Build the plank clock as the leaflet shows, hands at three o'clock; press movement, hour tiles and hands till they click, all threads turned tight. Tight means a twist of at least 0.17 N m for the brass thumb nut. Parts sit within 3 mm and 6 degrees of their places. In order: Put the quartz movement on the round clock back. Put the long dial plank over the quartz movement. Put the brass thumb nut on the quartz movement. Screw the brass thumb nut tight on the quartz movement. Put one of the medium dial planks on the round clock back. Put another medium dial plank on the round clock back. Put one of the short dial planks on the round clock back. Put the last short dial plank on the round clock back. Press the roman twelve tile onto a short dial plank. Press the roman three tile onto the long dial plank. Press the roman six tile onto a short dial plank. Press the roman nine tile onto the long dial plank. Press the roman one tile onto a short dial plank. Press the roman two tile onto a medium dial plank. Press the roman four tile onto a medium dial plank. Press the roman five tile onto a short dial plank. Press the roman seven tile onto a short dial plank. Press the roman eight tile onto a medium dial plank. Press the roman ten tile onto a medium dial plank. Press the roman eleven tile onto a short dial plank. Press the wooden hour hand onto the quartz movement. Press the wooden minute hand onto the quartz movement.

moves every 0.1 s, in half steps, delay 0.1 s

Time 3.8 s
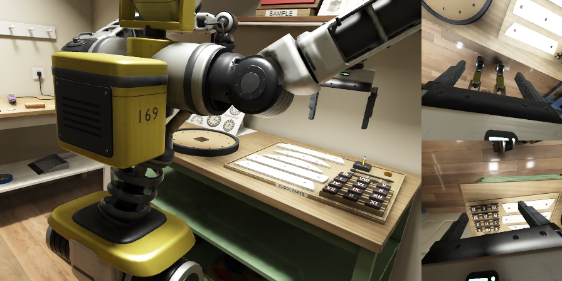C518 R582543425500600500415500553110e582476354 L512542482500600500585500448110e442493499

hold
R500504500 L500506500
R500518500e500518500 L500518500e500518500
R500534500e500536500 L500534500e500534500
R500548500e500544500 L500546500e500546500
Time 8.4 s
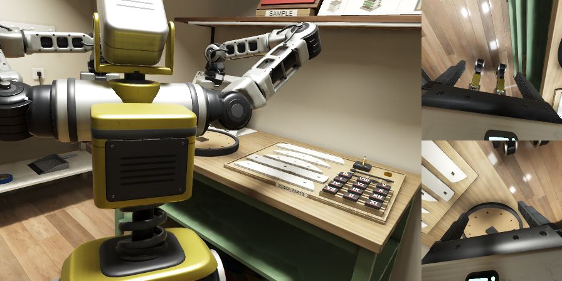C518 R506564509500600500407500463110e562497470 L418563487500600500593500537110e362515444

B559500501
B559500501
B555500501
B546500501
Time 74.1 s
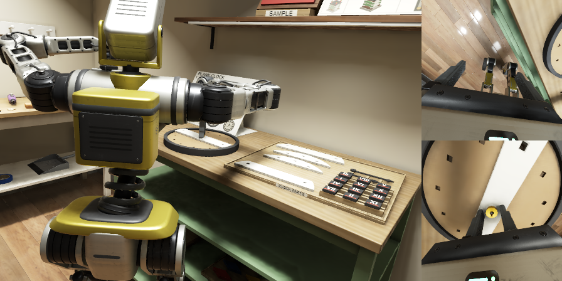C518 R501595554500600500517500401035e554541506 L413563525500600500600500500110e347519498

R500500500500392500500
R500500500500392500500e502494500
R500500500500392500500
R500500500500390500500
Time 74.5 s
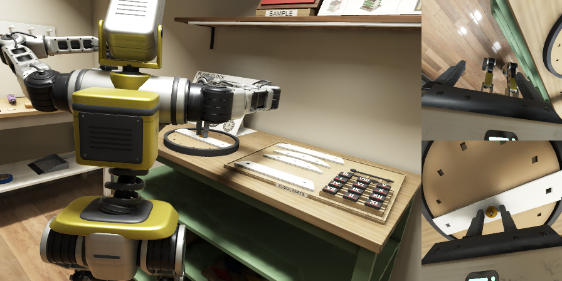C518 R501595554500600500576500436035e554541506 L413563525500600500600500500110e347519498

R500500500500390500500
R500500500502392500500
R500500500502392500500
R500500500500392500500
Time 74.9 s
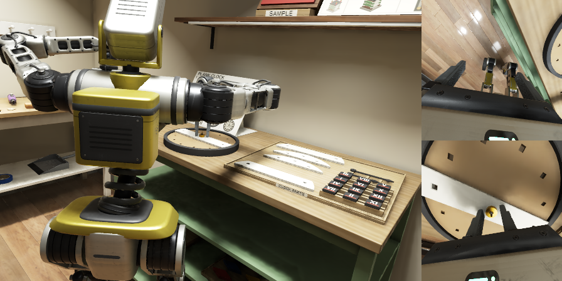C518 R501595554500600500599500511035e554541506 L413563525500600500600500500110e347519498

R500500500500392500500
R500500500500392500500
R502500500500392500500
R500500500500390500500e500494502
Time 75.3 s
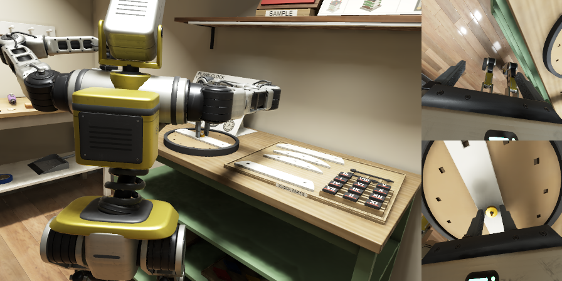C518 R501595554500600500561500579035e554542506 L413563525500600500600500500110e347519498

R500500500500390500500
R500500500500392500500
R500500500500392500500
R500500500500392500500
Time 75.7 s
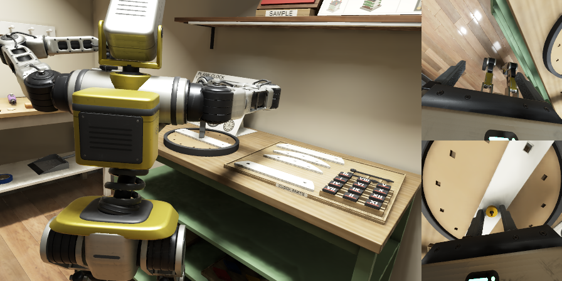C518 R501595554500600500485500599035e554541506 L413563525500600500600500500110e347519498

R500500500500392500500
R500500500500392500500
R500500500500392500500
R500500500500390500500
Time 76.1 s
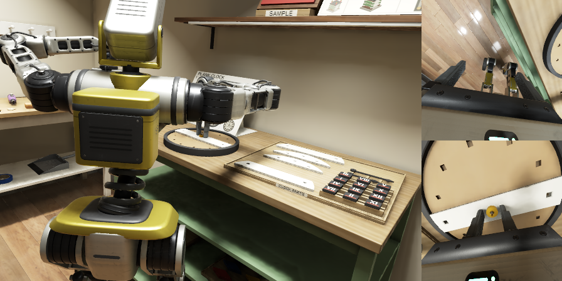C518 R501595554500600500419500558035e554542506 L413563525500600500600500500110e347519498

R500500500500390500500
R500500500500392500500e500494502
R500500500500394500500
R500500500500408500500
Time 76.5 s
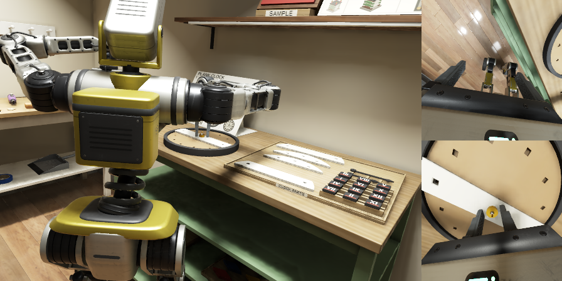C518 R501595554500600500402500481035e554541506 L413564525500600500600500500110e347519498

R500500500500426500500
R500500500500458500500
R500500500500484500500
hold
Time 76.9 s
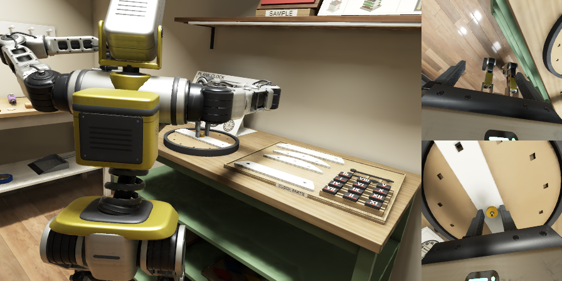C518 R501595554500600500420500440035e554541506 L413563525500600500600500500110e347519498

R500500500500500500465
hold
hold
hold
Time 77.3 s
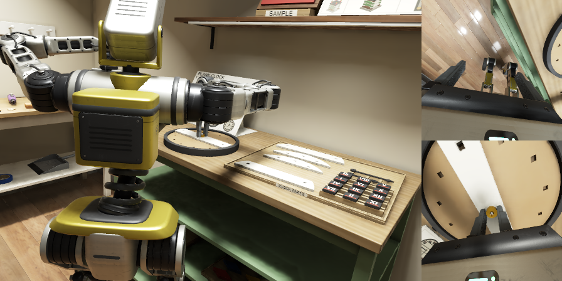C518 R501595554500600500420500440023e554541506 L413563525500600500600500500110e347519498

R500500500500506500500
R500500500500530500500
R500500500500558500500
R500500500500584500500
